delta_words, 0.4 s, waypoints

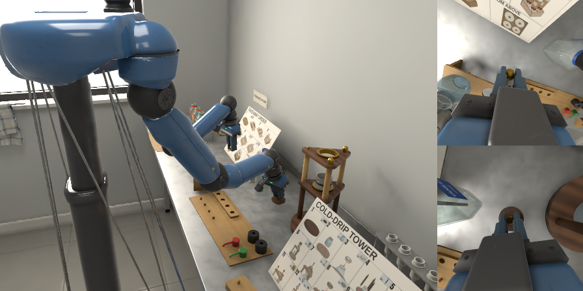R 264 752 1221, 28 90 32, 74 0 -67, 17. L 71 639 1462, 10 99 7, 54 0 -84, 19. Base. Camera 824, 0 40 92, 100 -1 0

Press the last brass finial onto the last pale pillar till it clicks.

R up 1 close 17 L up 1 tipaway 0 close 19 B461466505
